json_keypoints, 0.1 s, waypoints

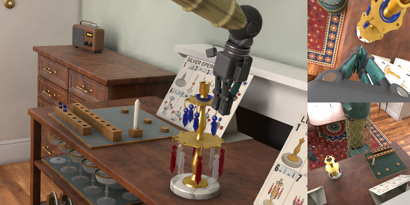R 709 -688 305, -2 21 -98, 100 5 -1, 2. Base. Camera -110 -1728 657, 49 83 -26, 87 -49 7
{"arm": {"points": [711.5, -712.8, 422.4, 697.9, -688.3, 305.2, 719.4, -687.2, 304.9]}, "base": [0.0, 0.0, 0.000]}

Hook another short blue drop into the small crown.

{"arm": {"points": [749.2, -709.7, 419.5, 734.6, -675.8, 304.9, 754.5, -673.4, 304.8]}, "base": [0.1, 0.1, 0.001]}
